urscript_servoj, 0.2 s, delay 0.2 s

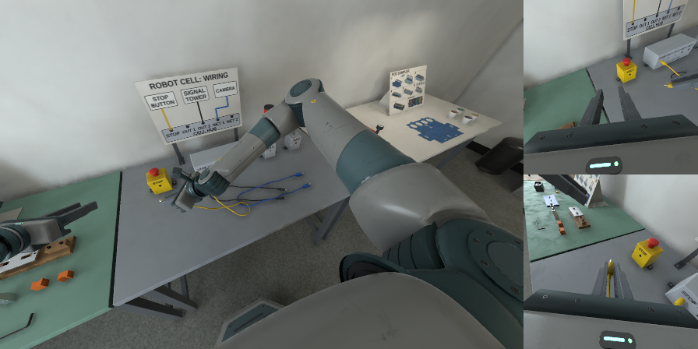R joints 92 19 -122 113 8 -37 -87, 608 114 147, 48 67 -57, 81 -59 0, 14. L joints 18 56 -16 128 45 -62 -156, 629 325 219, 77 -28 -57, -34 -94 0, 36. Torso joints 756. Base. Head -26 47. Camera 126 -34 681, 61 -30 -73, -44 -90 0
servoj([1.5980, 0.3316, -2.1221, 1.9780, 0.1434, -0.6375, -1.5132]) # right
rq_move(227) # right
servoj([0.3180, 0.9749, -0.2721, 2.2351, 0.7829, -1.0867, -2.7210]) # left
rq_move(183) # left
set_torso([0.756])
set_base([0.000, 0.000, 0.0000])
set_head([-0.4605, 0.8201])

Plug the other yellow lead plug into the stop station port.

servoj([1.5130, 0.1721, -2.0315, 1.8771, 0.2562, -1.0394, -1.3899]) # right
rq_move(254) # right
servoj([0.3233, 0.9766, -0.2714, 2.2377, 0.7874, -1.0918, -2.7193]) # left
set_torso([0.754])
set_base([0.000, 0.000, 0.0001])
